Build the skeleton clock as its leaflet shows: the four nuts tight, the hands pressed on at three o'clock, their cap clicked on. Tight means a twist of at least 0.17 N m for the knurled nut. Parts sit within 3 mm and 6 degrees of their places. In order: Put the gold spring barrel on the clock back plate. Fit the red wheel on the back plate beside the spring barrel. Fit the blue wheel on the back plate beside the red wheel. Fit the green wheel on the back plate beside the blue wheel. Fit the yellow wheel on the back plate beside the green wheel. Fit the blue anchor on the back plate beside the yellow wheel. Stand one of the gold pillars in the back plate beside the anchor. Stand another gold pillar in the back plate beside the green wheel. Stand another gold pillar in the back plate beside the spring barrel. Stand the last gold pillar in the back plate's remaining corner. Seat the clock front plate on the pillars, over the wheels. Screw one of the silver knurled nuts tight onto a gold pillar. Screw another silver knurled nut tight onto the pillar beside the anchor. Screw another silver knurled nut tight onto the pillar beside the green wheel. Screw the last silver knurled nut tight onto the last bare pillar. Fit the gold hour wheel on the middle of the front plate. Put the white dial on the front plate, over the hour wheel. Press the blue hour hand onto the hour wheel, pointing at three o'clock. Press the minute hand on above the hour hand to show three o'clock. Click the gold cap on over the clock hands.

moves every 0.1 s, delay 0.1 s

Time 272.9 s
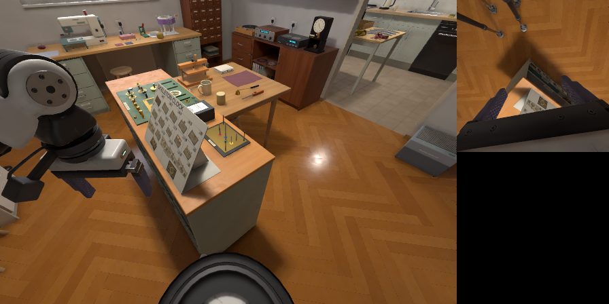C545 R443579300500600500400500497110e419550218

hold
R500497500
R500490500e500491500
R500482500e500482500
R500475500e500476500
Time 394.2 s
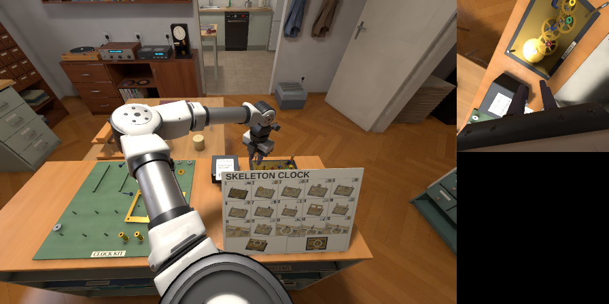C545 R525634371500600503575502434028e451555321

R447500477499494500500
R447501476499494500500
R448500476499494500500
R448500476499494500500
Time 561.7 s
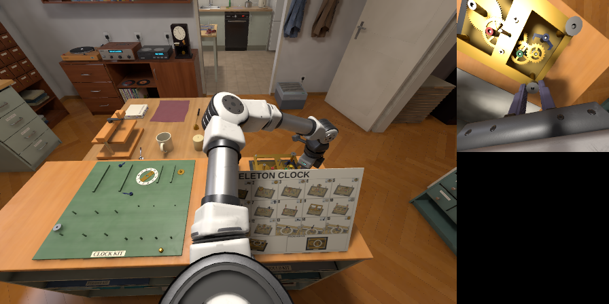C545 R578646366500600502570499572024e498556336

R500500501500546500500
R500500501500558500500
R500500501500559500500
R500500501500559501500
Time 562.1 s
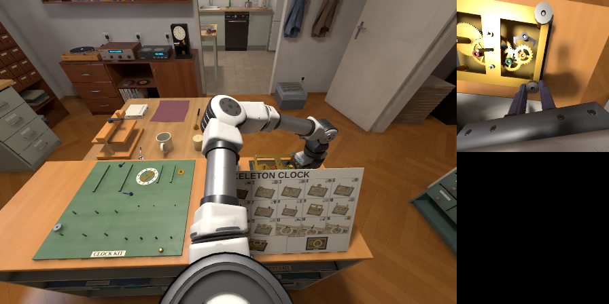C545 R578646366500600502598500518024e497559337

R501500501501559501500
R501500501501559500500
R501500501500559500500
R501500501500559501500
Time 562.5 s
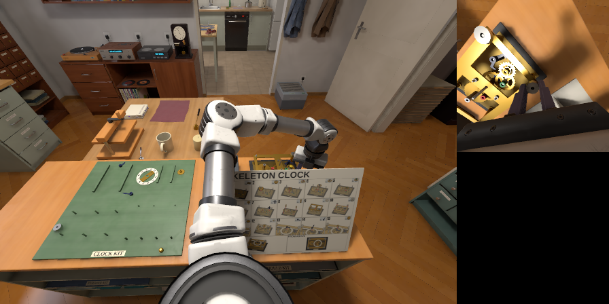C545 R578646366500600503585501448024e496562337

R502500501500559501500
R502500501501559500500
R502500501501559500500
R502500500500559500500
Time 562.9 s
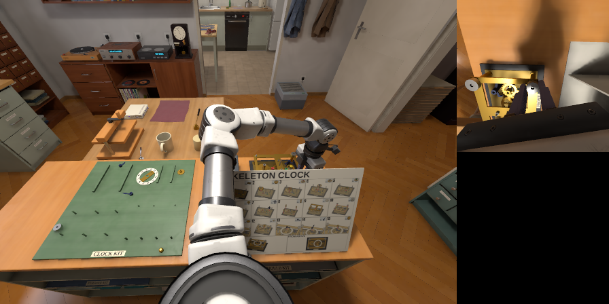C545 R577646366500600502518502402024e495565338

R502500500500559500500
R502500500500560500500
R502500500500560501500
R502500499500559501500
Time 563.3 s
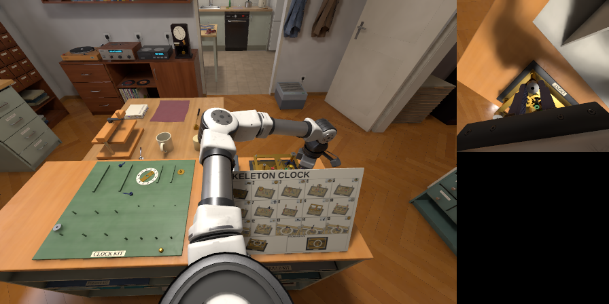C545 R577646366500600503431502427024e494568338

R502500499500559501500
R502500499500559500500
R501500499500559501500
R501499499500559501500
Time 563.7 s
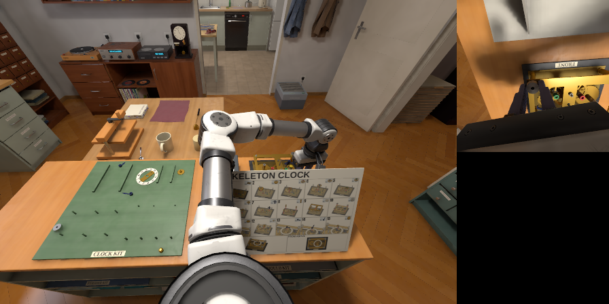C545 R578647366500600503400500492024e493569338

R501499499500560501500
R500500499500559501500
R500500499500555501500
R500499499500536501500
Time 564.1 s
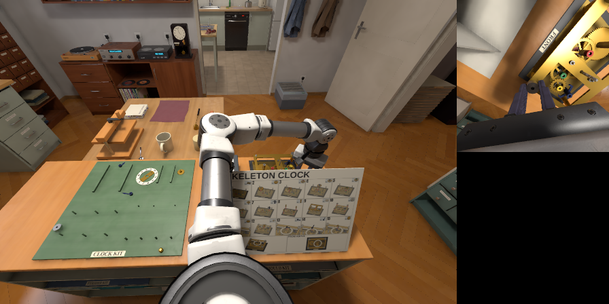C545 R578647366501600503427499569024e493571338

hold
hold
hold
R500500500500500501510
R500500500500500501507
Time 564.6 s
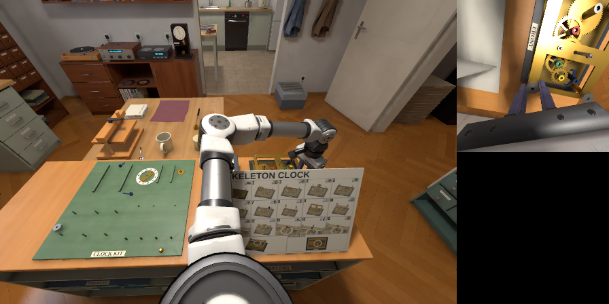C545 R578647366501600502452498588024e493571338

hold
hold
hold
hold
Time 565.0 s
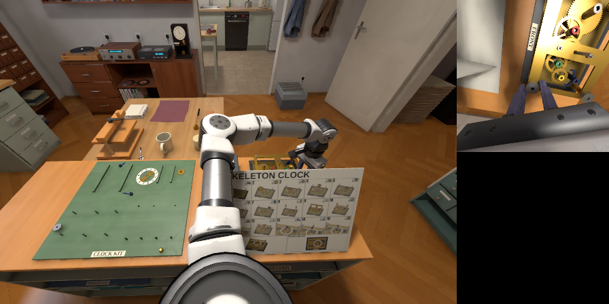C545 R578647366500600502453498588031e493571338

R499500500501488500500
R499500500501466499500
R500500500500449499500
R500500500499443499500
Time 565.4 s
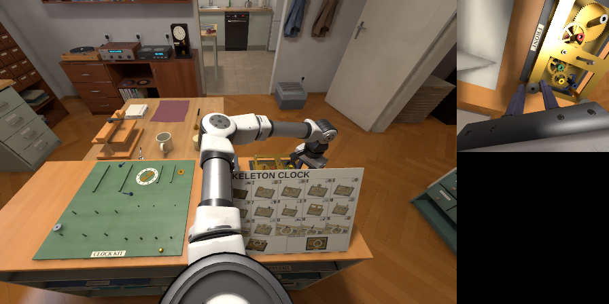C545 R578647366500600503435498576031e493570338

R500500500499442499500
R500500500500442499500
R500500500500442499500
R500500500500442499500
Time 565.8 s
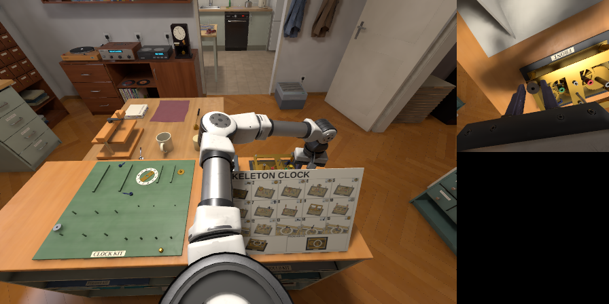C545 R578647366500600503400500505031e493569338

R500500500500443500500
R500500500500443500500
R501500499500442499500
R500500500500442498500
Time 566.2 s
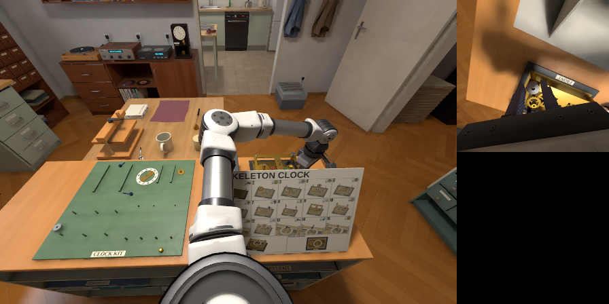C545 R578647366499600503428502431031e494568338

R500500500500442499500
R500500500500442499500
R501500500500443499500
R500500500500443499500e502492499
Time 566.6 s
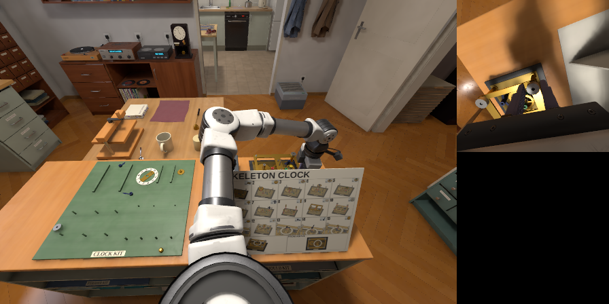C545 R578647366500600503513503401031e495565338

R500500500500442499500
R499500500500442499500
R500500500500442499500
R500500500500442499500
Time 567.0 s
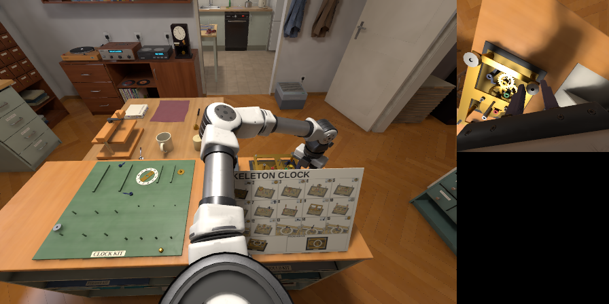C545 R578647366500600503575502434031e495563337

R500500500500442499500
R500500500500443499500
R500499499499443499500
R500500499499442499500
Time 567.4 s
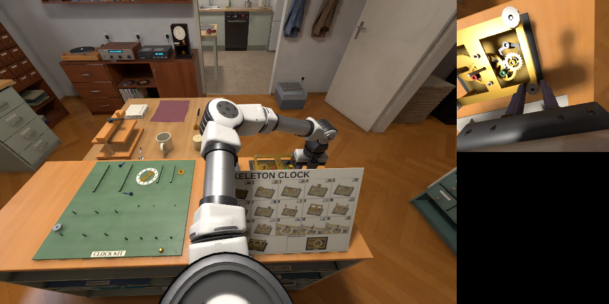C545 R578646366500600503598499520031e497559337

R500500500500442500500
R500500500500442500500
R500500500500442500500
R500500500500442499500
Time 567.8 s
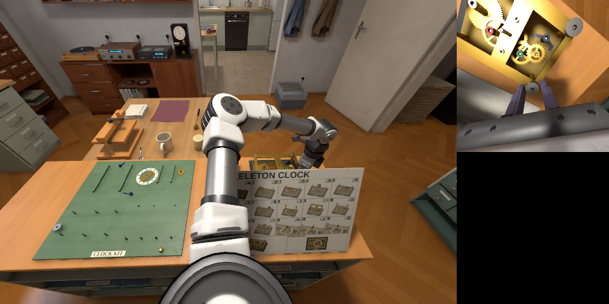C545 R578646366500600503560498580031e498556336

R500500500500455499500
R500500500500477500500
R500500500
hold
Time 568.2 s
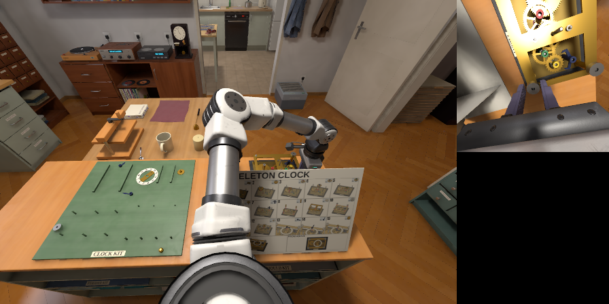C545 R578646366500600503503497600031e500553335

R500500500500500500500
R500500500
hold
R500500500500500500485
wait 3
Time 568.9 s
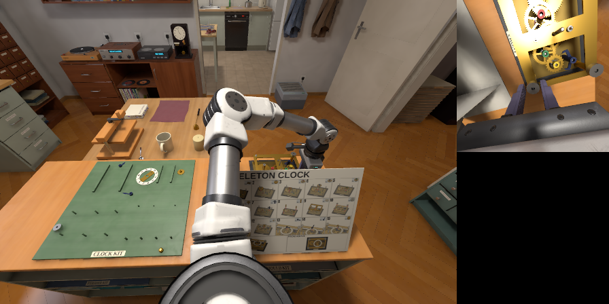C545 R578646366500600503503497600031e500553335

hold
hold
R500500499500513500500
R500500500500534500500
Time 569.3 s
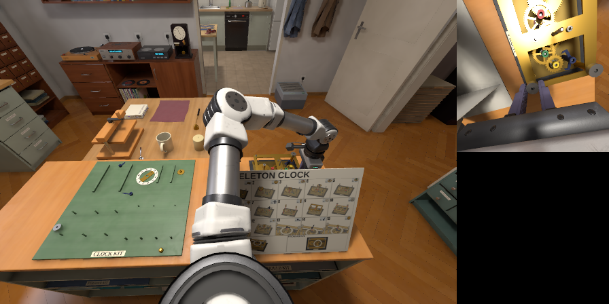C545 R578646366500600503509497600023e500554335

R500500500500551500490
R500500500500557501500
R500500500500558501500
R500500500500558501500
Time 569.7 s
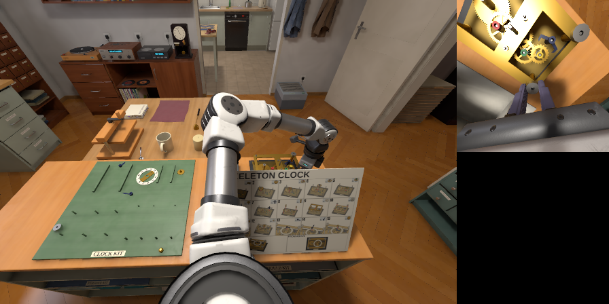C545 R578646366500600503568498573023e498556336

R500500500500557500500
R500500501500557500500
R501500500500558501500
R501500501500558501500
